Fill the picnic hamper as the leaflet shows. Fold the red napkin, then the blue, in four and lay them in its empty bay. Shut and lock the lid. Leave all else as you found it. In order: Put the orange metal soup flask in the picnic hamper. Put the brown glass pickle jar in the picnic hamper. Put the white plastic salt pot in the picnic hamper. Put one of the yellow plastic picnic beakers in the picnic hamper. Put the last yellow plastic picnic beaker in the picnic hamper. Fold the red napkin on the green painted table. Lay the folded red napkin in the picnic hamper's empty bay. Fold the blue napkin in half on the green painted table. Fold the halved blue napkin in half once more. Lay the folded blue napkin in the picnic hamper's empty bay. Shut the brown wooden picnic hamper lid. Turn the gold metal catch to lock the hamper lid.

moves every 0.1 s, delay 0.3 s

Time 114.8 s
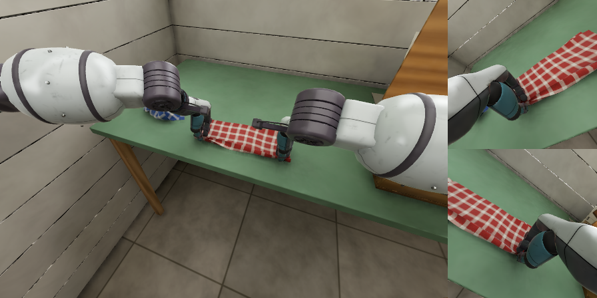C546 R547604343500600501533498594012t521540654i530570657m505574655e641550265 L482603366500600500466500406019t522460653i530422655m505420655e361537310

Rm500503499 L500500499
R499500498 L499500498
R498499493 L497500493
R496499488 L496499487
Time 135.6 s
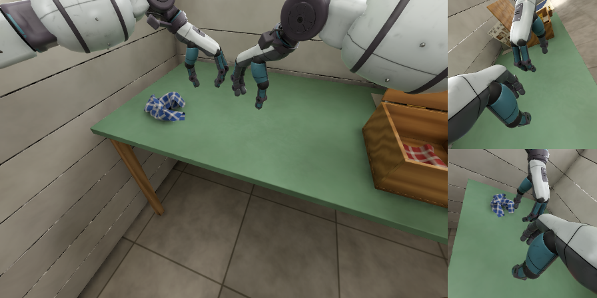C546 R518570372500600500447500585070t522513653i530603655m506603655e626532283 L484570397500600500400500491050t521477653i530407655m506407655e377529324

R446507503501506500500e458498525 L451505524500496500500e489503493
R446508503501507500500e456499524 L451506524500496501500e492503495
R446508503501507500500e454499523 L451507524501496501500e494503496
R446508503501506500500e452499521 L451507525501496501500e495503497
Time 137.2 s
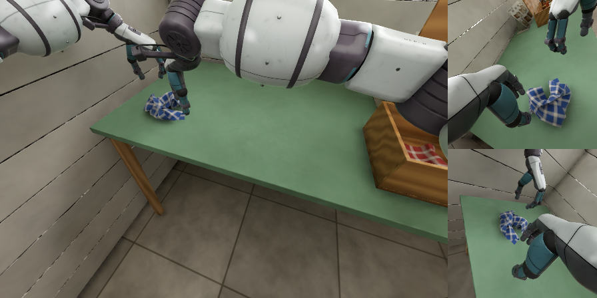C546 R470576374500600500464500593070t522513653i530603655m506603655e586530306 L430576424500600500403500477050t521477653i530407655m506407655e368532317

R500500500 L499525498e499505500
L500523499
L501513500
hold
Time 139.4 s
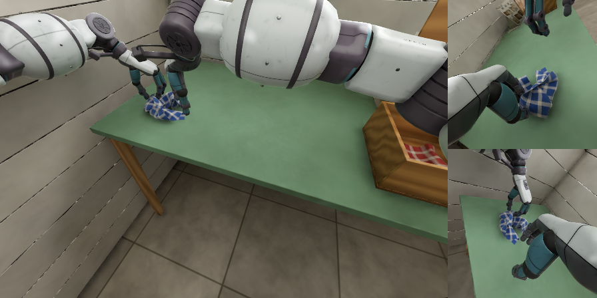C546 R470576374500600500464500593070t522513653i530603655m506603655e586530306 L427595419500600500401500483022t522465653i530422655m506422655e364538313

Lt500495500i500506500m500506500
Lt500495500i500506500m500506500
Lt500495500i500506500m500506500
Lt500495500i500506500m500506500
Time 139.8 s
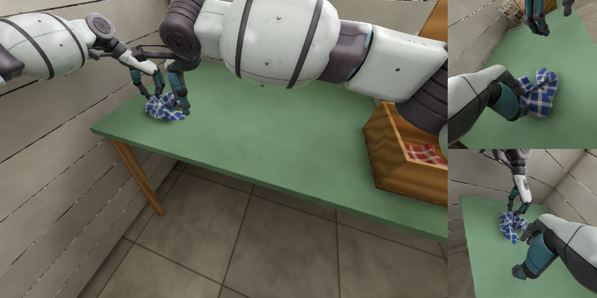C546 R470576374500600500464500593070t522513653i530603655m506603655e586530306 L427595419500600500401500483009t522459653i530428655m506430655e364538313

Lt499495500i500506499
Lt500494500
Lt500492499m500501499
Lt501493498i500506498m500502499
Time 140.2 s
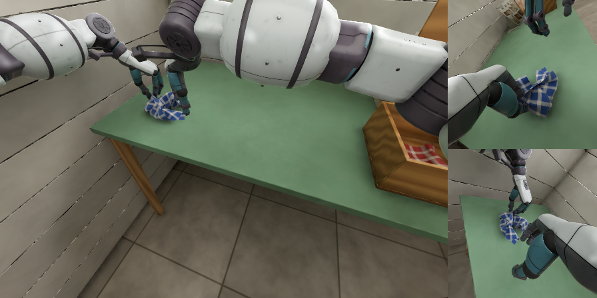C546 R470576374500600500464500593070t522513653i530603655m506603655e586530306 L427595419500600500401500483000t522454654i530435655m506437655e364538313

Lt501488496i499510497m500504498
Lt501483494i499513495m500505497
Lt502482494i499514495m501505497
hold
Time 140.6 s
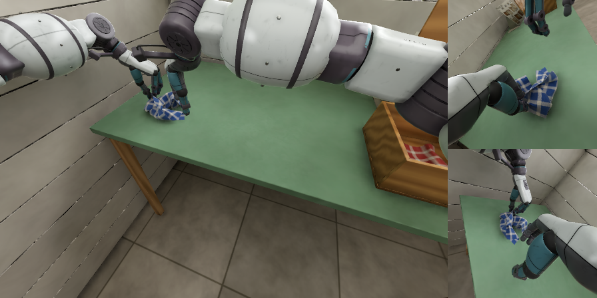C546 R470576374500600500464500593070t522513653i530603655m506603655e586530306 L427595419500600500401500483000t521452655i530435656m506439655e364538313

L500499500
L500496500
L500489500
L500480500
L501472500
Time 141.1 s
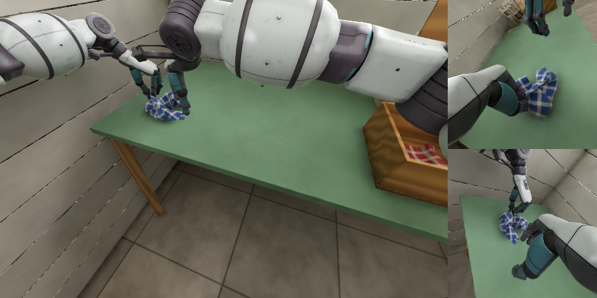C546 R470576374500600500464500593070t522513653i530603655m506603655e586530306 L427595419500600500401500483000t521453654i531438655m506441654e364538313

L501468500
L502467501499498500500e502487501
L503466503499494500500e501485500
L505465504500490500500e499486499
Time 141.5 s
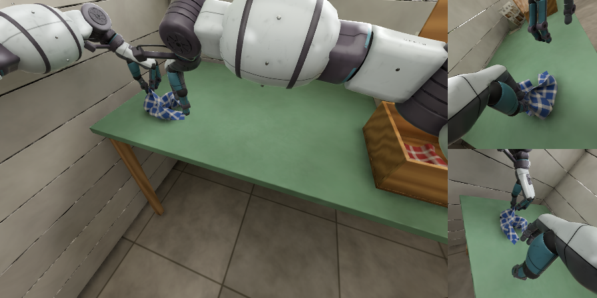C546 R470576374500600500464500593070t522513653i530603655m506603655e586530306 L427587419500600500401500483000t521453654i531437655m506441654e364536313

L506465505500487501500e498487497
R500500500 L507464505500485500500e498487497
L507464506500484500500e498486497
R500499500500501500500 L506472505501487500500
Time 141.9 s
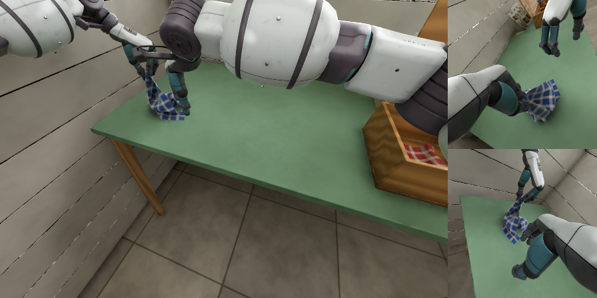C546 R470577375500600500464500593070t522513653i530603655m506603655e586531306 L428573420500600500403500475000t521453654i531437655m506441654e364531314

L503488501
hold
hold
hold
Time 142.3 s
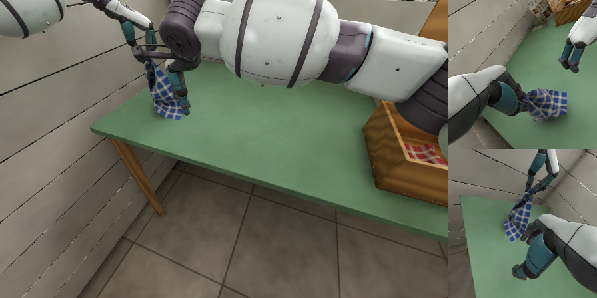C546 R470576374500600500465500594070t522513653i530603655m506603655e585530307 L431558422500600500411500455000t521452654i531437655m506441654e364525313

hold
hold
hold
hold
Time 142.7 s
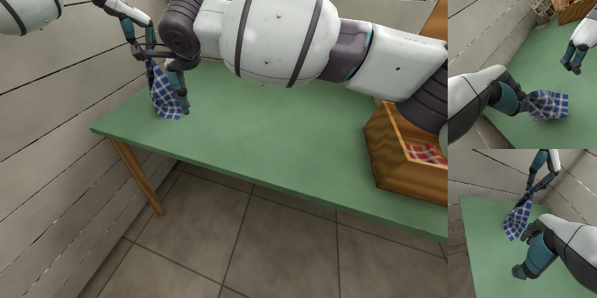C546 R470576374500600500465500594070t522513653i530603655m506603655e585530306 L431557422500600500411500454000t521452654i531437655m506441654e364525312

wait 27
R490510515500497500500
R480520530500494501500e475512508
R476526537500493501500
R476524538501494500500
R476525536502494500500
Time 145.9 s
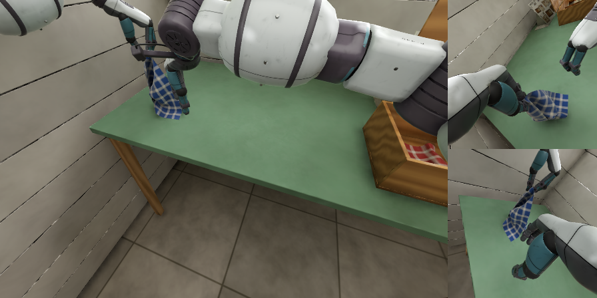C546 R468577377500600500464500593070t522513653i530603655m506603655e583531307 L431557422500600500411500454000t521453654i531437655m506441654e363525313

R476523535502493501500
R478525534502493501500e464516506 L500499500
R480527531502495501500e466514504
R487528520502497501500
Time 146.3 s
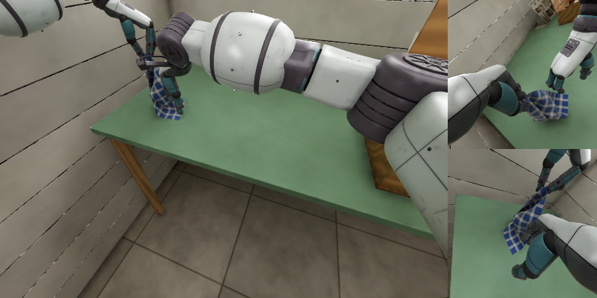C546 R458589392500600500455500589070t522513653i530603655m506603655e569539311 L431558422500600500411500454000t521453654i531437655m506441654e364525312

R495527509
R500521502
R500515500
R500508500m499500500
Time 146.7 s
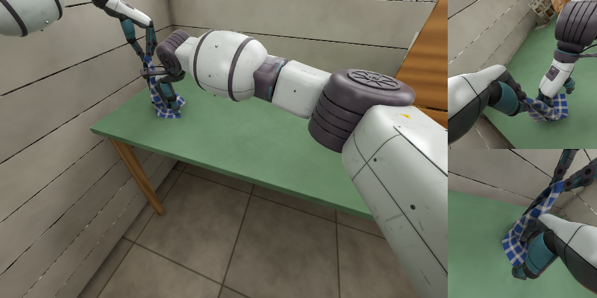C546 R451600404499600500448499585070t522513653i530603655m506603655e556545312 L431558422500600500411500454000t521453654i531437655m506441654e364525312

hold
hold
hold
Rt500501500i499499500m500499500
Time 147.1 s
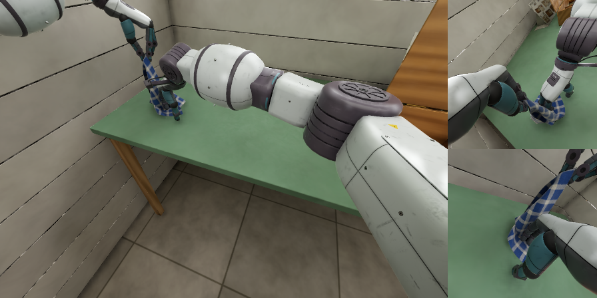C546 R450606405499600502448498585070t521513653i530603655m506603655e555549312 L431558423500600500411500454000t521453654i531437655m506441654e364525313

Rt500505500i500496500m500495500
hold
Rt500505500i500496500m500495500
Rt500505500i500495500m500495500
Ri500495500m500495500
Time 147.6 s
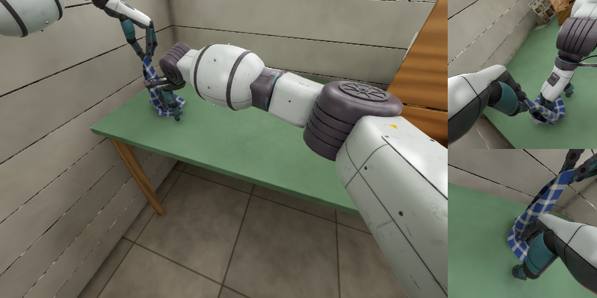C546 R450606405499600502448498585069t521513653i530602655m506602654e555549312 L431558423500600500411500454000t521453654i531437655m506441654e364525313

Rt500501500i500495500m500495500
Ri500494500m500495500
Ri500494500m500495500
Ri500494500m500495500
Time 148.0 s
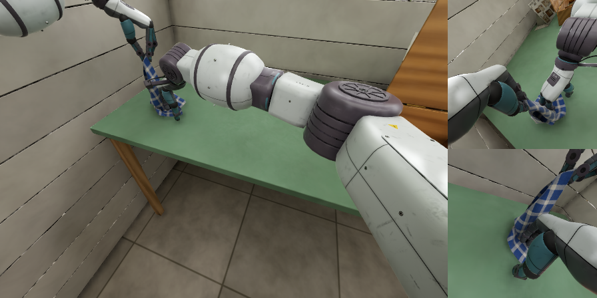C546 R450606405499600502448498585063t521514653i530597655m506596654e555549312 L431558423500600500411500454000t521453654i531437655m506441654e364525313

Ri500494499m500495500
Ri500493499m500495500
Ri500494500m500495500
Rm500495500
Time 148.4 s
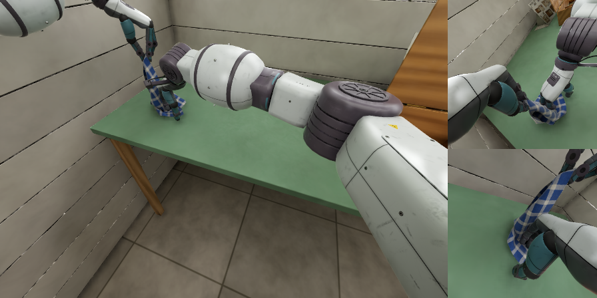C546 R450605405499600502448498585057t521513653i530591655m506590654e555549312 L431558423500600500411500454000t521453654i531437655m506441654e364525313

Ri500496500m500495500
Ri500494500m500495500
Rm500495500
Ri500495500m500495500
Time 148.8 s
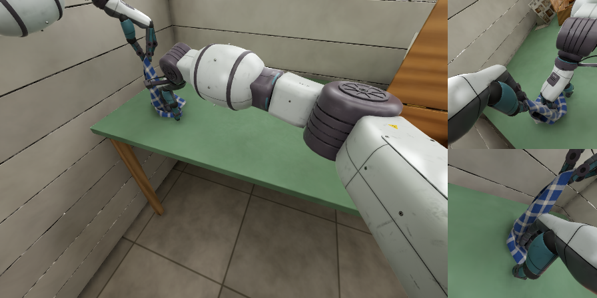C546 R450605405499600502448498585051t521513653i530585655m506585654e555549312 L431558423500600500411500454000t521453654i531437655m506441654e364525313

Ri500494500m500495500
Ri500494500m500495500
Ri500494500m500495500
Ri500494500m500495500
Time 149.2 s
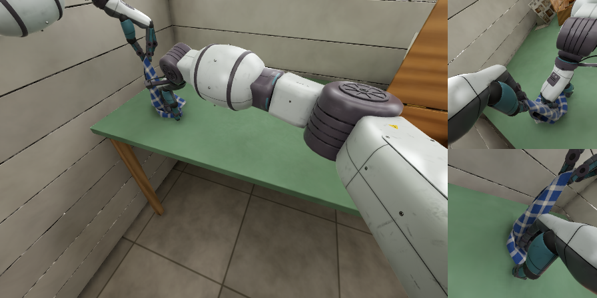C546 R450605405499600502448497585046t521513653i530580655m506579655e555549312 L431558423500600500411500454000t521453654i531437655m506441653e364525313

Ri500494500m500495500
Ri500493499m500494499
Ri500493499m500494499
Ri500494500m500495500
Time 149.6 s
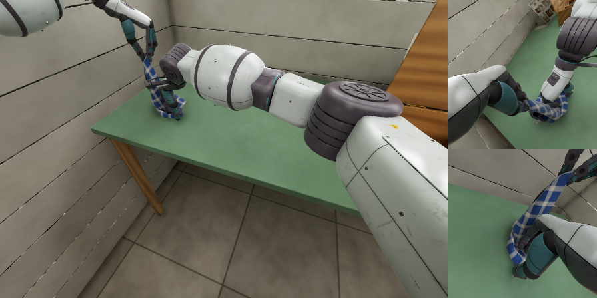C546 R450605405498600503448497585039t521514653i530573655m506573655e555549312 L431558423500600500411500454000t521453654i531437655m506441653e364525313

Ri500495500m500496500
Ri500495499m500496500
Rt500509500i500497499m500499500
Rt501515499i500495498m500499499
